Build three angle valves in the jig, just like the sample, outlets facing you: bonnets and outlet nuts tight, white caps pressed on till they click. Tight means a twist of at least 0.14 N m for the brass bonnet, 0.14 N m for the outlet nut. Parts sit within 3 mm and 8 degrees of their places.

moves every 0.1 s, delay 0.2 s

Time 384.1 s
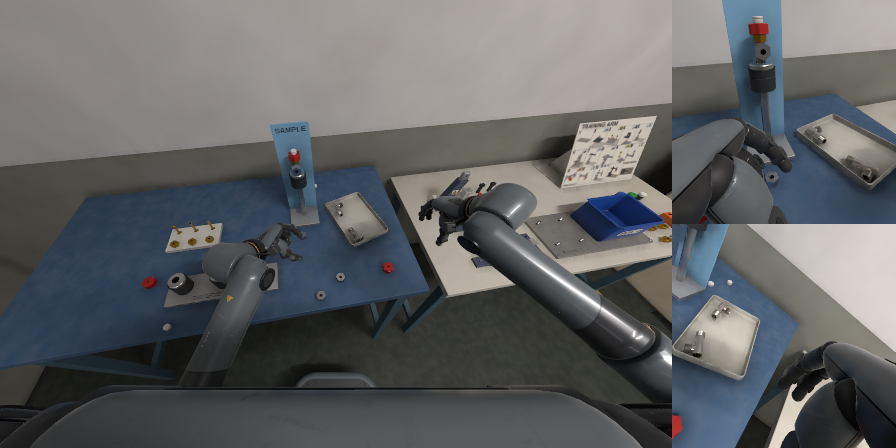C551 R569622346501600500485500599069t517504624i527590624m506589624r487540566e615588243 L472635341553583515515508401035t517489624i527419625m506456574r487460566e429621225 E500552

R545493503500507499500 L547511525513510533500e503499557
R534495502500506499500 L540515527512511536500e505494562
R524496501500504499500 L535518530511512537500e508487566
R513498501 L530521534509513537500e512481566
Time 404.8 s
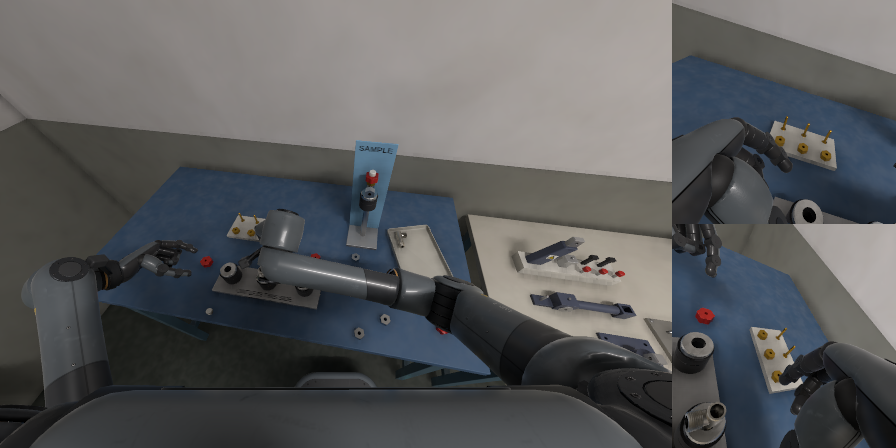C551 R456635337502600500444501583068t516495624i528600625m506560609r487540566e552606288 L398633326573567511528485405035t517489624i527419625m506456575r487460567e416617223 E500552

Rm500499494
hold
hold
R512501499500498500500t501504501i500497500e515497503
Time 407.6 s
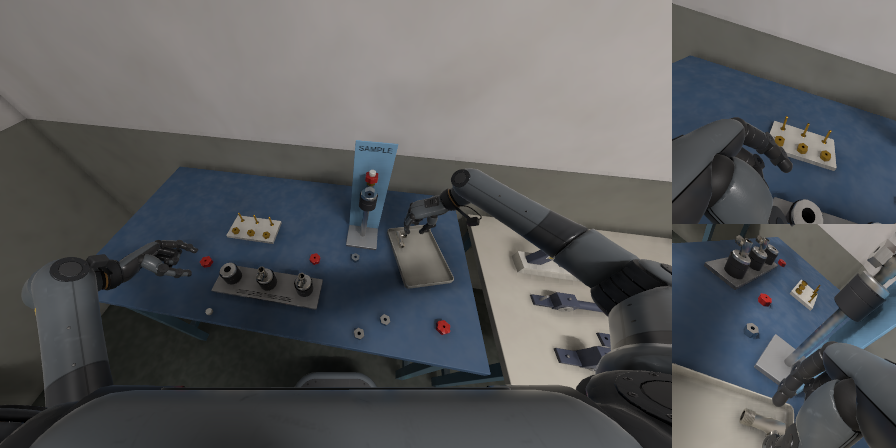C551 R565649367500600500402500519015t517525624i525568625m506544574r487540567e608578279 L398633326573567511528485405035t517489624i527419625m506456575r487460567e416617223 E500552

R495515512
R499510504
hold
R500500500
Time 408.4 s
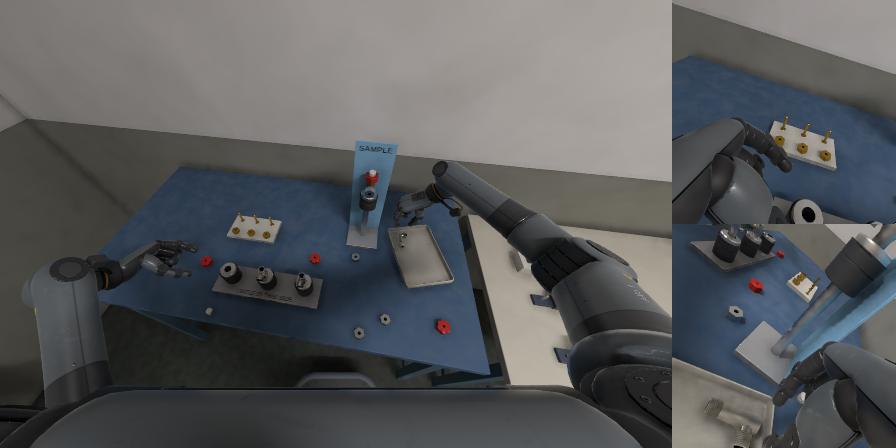C551 R561654377500600500401500517015t517525624i525568625m506544574r487540567e594582292 L398633326573567511528485405035t517489624i527419625m506456575r487460567e416617223 E500552

R496510483500505500500
R496513482500505500500
R497517488500504500500
R499520495
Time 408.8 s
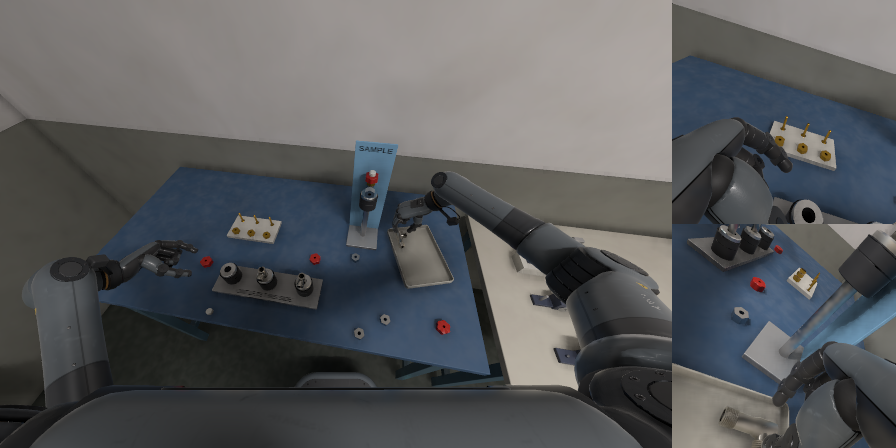C551 R559658372501600500403501522015t517525624i525568625m506544574r487540567e599582288 L398633326573567511527485405035t517489624i527419625m506456575r487460567e416617223 E500552

R499519499
R499514500
R500507499
hold
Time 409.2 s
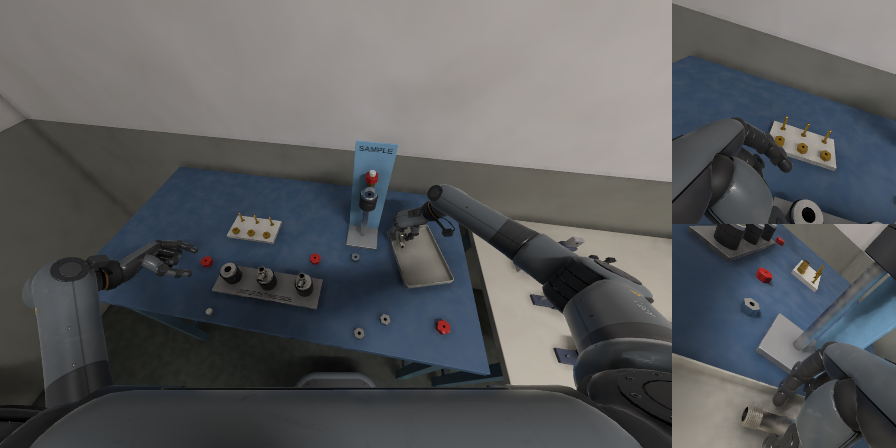C551 R559666369501600500403501525015t517525624i525568625m506544574r487540567e598586285 L398633326573567511528485405035t517489624i527419625m506456575r487460567e416617223 E500552

Ri500501500
R500501500
Rt500503500i500497500
R500500500t500506500i499495500
Ri499495500
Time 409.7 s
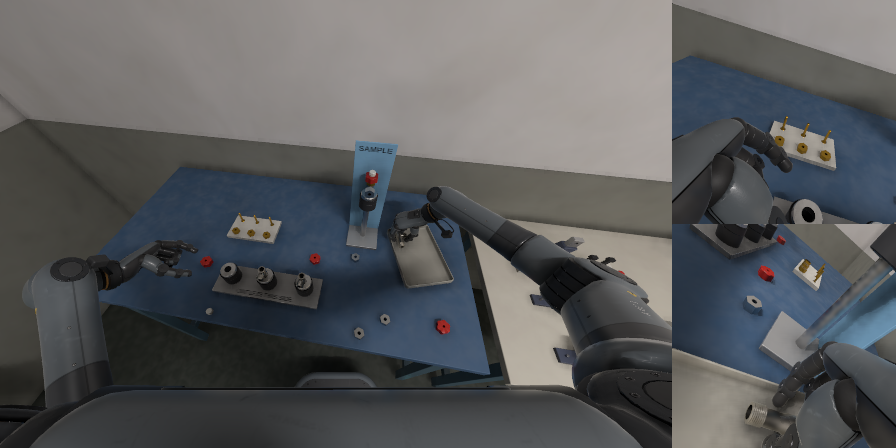C551 R559667369501600500403501525015t517525624i525567625m506544574r487540567e598587286 L398633326573567511528485405035t517489624i527419625m506456575r487460567e416617223 E500552

Rt500505500i499494500
R500499501t500505500
Rt500505498i499494498r500500499
Rt501512496i499487495m500500497r500500497
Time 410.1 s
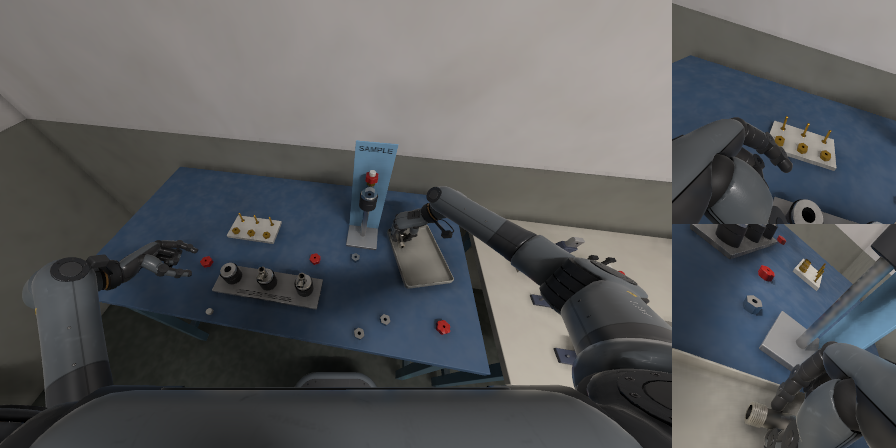C551 R559667369501600500403501525007t517530624i525562625m506544574r487540567e598587285 L398633326573567511528485405035t517489624i527419625m506456575r487460567e416617223 E500552

Rt502516494i499483493
R500499500t503517495m500500497r500500497
R500495499t504518494i499482492m500500497r500500497
R501490499500499500500t504518494m500500497r500500497
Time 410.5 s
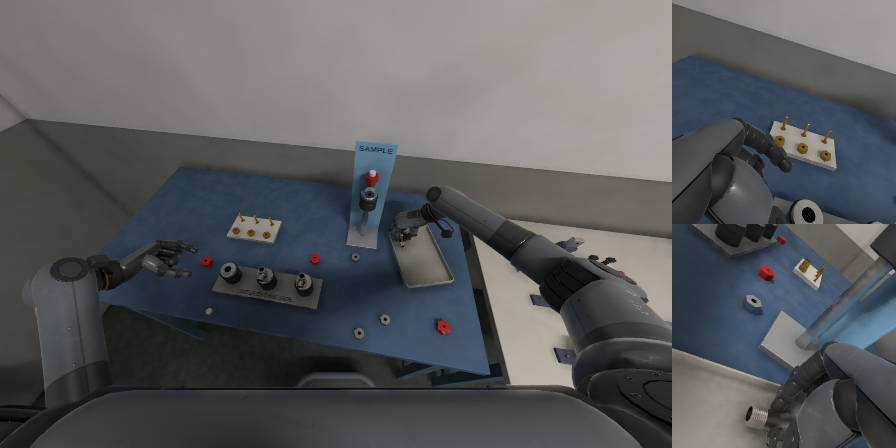C551 R559667369501600500403501525003t516532623i525559625m506544572r487540565e598587285 L398633326573567511528485405035t517489624i527419625m506456575r487460567e416617223 E500552

R501486498500496500500t504519494m500500497r500500497
R501484497500491500500t505518494m500500497r500500497
R504487494500483500500
R506491491500475500500t506517495i499484494m500500497r500501497
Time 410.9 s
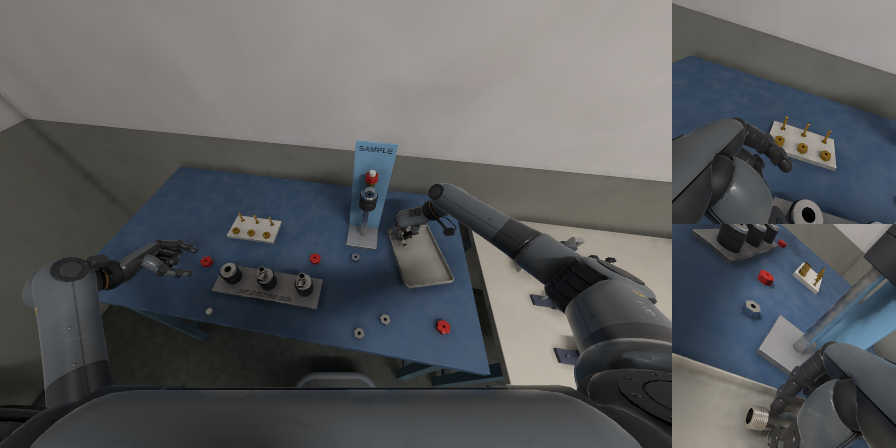C551 R559663369501600500402501522002t515533623i525559624m506544569r487540561e599585285 L398633326573567511528485405035t517489624i527419625m506456575r487460567e416617223 E500552

R506496489500469500500
R507499488500467500500t505516495i499485494m500500497
R507500487499466500500t504514495i499485494m500501498r500501499
R507499487499466499500t504513496i499486495
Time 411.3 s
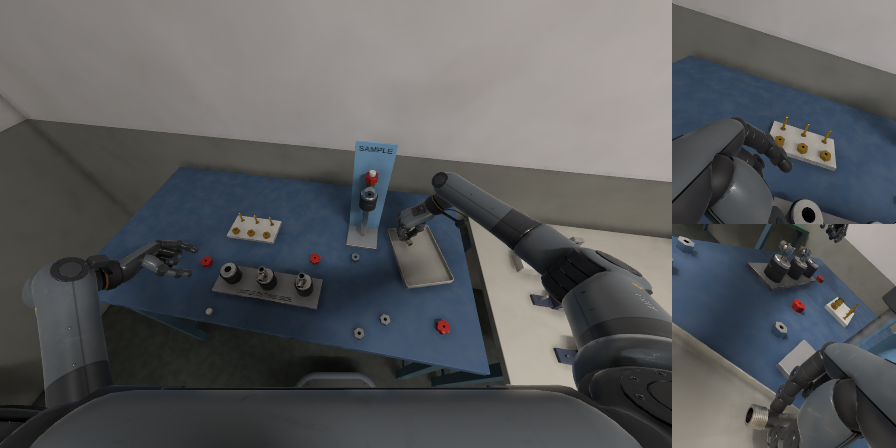C551 R561659365501600501401501487002t515533623i525559625m506544565r487541558e597583289 L398633326573567511528485405035t517489624i527419625m506456575r487460567e416617223 E500552

R507499487500466499500t504512496i499487495r500502499e488494514
R507500487500466500500t504511497i499488496e489494512
R507500487499466500500
R507500487499466499500
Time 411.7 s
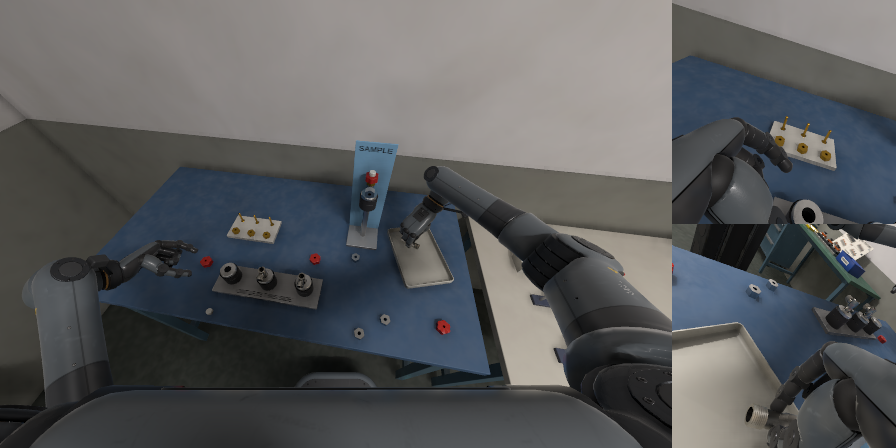C551 R564659359501600501420501440003t516533623i525559625m506545563r487542557e591581295 L398633326573567511528485405035t517489624i527419625m506456575r487460567e416617223 E500552

R507500487500466499500t503511497i499489496
R507500488500466499500t503510497i499490496
R508500487500466499500
R508500487500467500500t503509498i499491497
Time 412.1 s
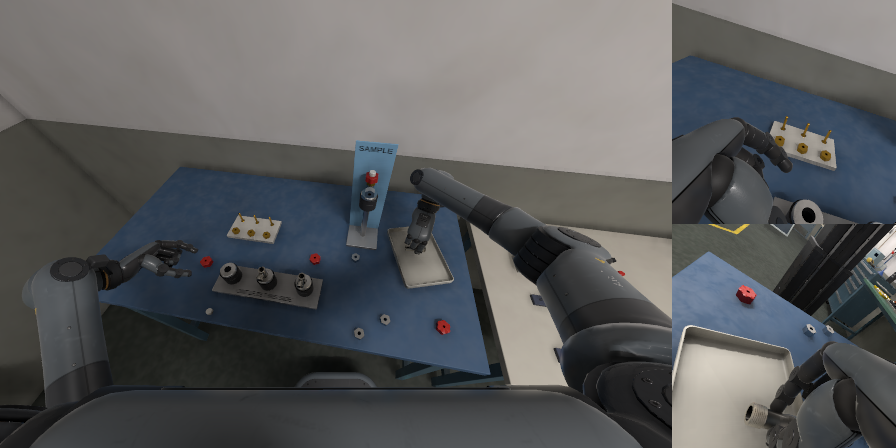C551 R568659354500600501459501409003t516532623i525559625m506545563r486543556e588581297 L398633326573567511528485405035t517489624i527419625m506456575r487460567e416617223 E500552

R508500487500467500500t503510497i499490496e510494497
R507500487500467499500t503512497i499488496
R506503488500469499500
R506508489499473500500t503513496e508490499
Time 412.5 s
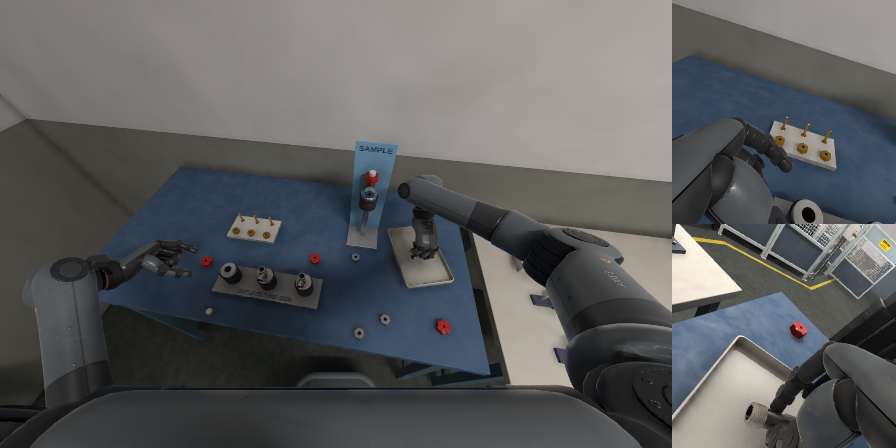C551 R571659348501600501510501400004t517532623i525559625m506545563r486543556e592579296 L398633326573567511528485405035t517489624i527419625m506456575r487460567e416617223 E500552

R505512493499482500500t503512496e503492502
R503514497500490500500t503511497i499489496
R501513498t503510497i499490496
R500510499500499500500t503509497
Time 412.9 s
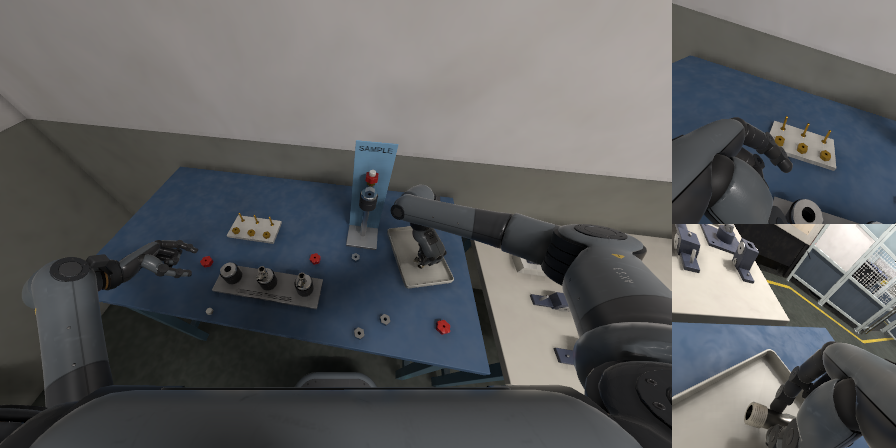C551 R574662345501600501547500412003t517533623i525559625m506545563r486543556e595576295 L398633326573567511528485405035t517489624i527419625m506456575r487460567e416617223 E500552

hold
R500501500t502511497
Rt503515496i499487495
Rt503517495i499484494
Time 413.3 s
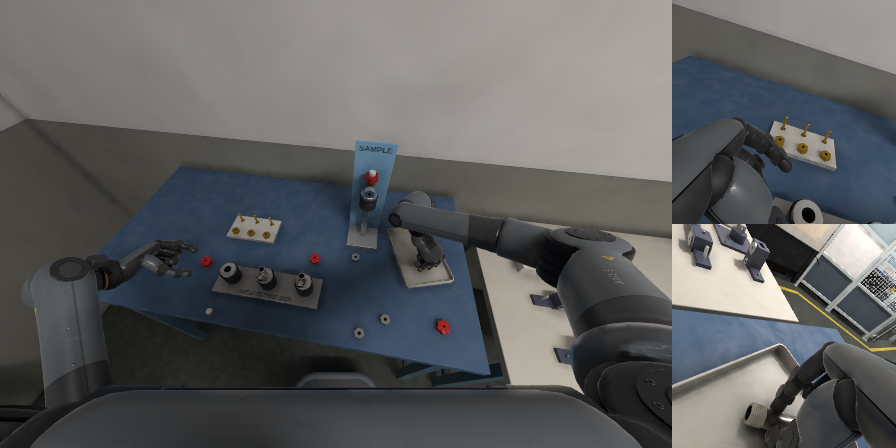C551 R574666344501600500551500414004t517532623i525559625m506545563r486543556e594578295 L398633326573567511528485405035t517489624i527419625m506456575r487460567e416617223 E500552

Rt503513496i499488495 L501500502501501500500
Rt501504499i500496499 L508499509505504501500
Rt500499500i500501500 L517499517511508503500
R500500500t500498500i500501500 L526499527516513504500
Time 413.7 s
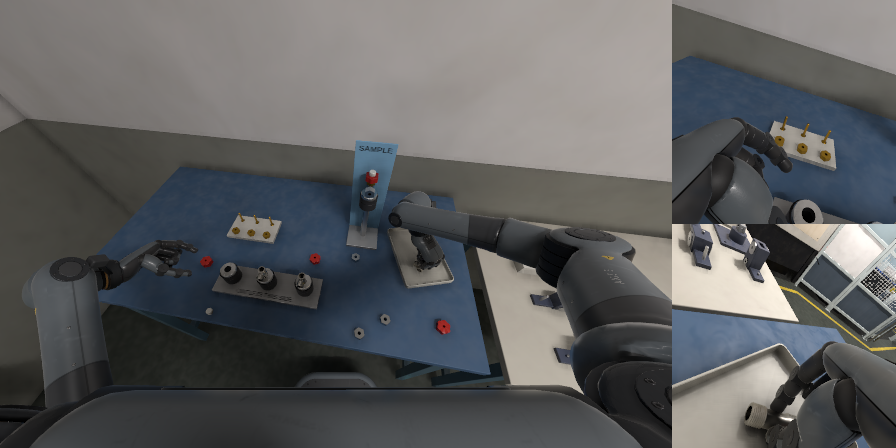C551 R574666344501600501551500414003t516533623i525559625m506545563r486543556e594578295 L398633326573567511527485405035t517489624i527419625m506456575r487460567e416617224 E500552

R500498500t500498500i500502500 L533498534520516506500
R500491500t500497500i500502500 L540497536524518507500
R500484499500502500500t501495500i501506500m500499502r500499502 L546498533526520508500
R503479491500512500500t501492500i501509500m500499505r500499505 L553498524527521510500
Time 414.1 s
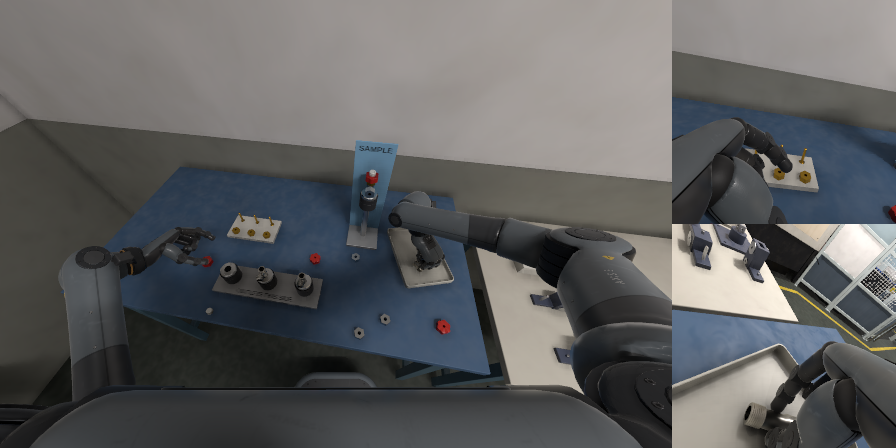C551 R574666344501600501551500414007t516530623i525561625m506545563r486543556e594578295 L409632337571569513509509401035t517489624i527419625m506456575r487460567e418619230 E500552

R506476483500524500500i501508500m500500506r500499505 L557498514527521511500
R509474476500535500500m500500506r500499505 L561499505525520511500e505501500
R510473474500542500500t500498500m500500506r500499505 L562500498524519511500e504501495
R510473479499545501500m500499505r500499504 L562500491523518512500
